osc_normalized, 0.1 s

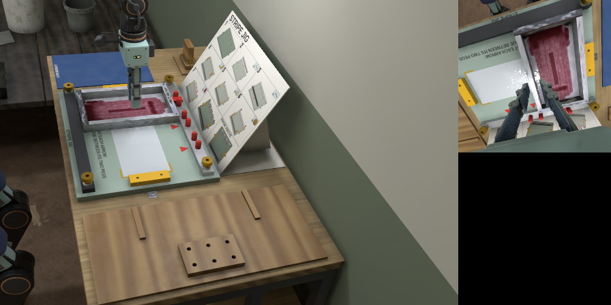R 482 12 109, 2 0 -100, -1 100 0, 28. Base. Camera 251 -1200 943, 31 71 -63, 94 -31 12

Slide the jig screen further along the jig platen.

[-0.011, -0.017, -0.056, -0.004, 0.011, 0.002, 0.59, 0.000, 0.000, 0.000]
